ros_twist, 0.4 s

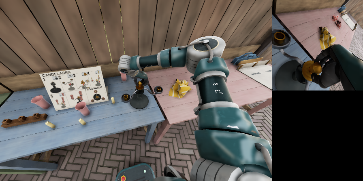R 588 -165 212, 0 1 -100, 30 -95 -1, 25, tips 14 28 124, 21 68 126, 4 66 125, -13 63 122, -27 65 109. Base. Camera 131 -22 660, 66 -17 -74, -25 -97 0

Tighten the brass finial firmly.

twist: {linear: {x: 0.004, y: 0.000, z: 0.000}, angular: {x: 0.01, y: 0.00, z: -2.14}}
gripper: {position: 0.010}
thumb: {thumb_x: 0.000, thumb_y: 0.000, thumb_z: 0.000}
index: {index_x: 0.000, index_y: 0.000, index_z: 0.000}
middle: {middle_x: 0.000, middle_y: 0.000, middle_z: 0.000}
ring: {ring_x: 0.000, ring_y: -0.003, ring_z: 0.000}
little: {little_x: 0.000, little_y: 0.000, little_z: 0.000}
cmd_vel: {linear: {x: 0.000, y: 0.000}, angular: {z: 0.000}}
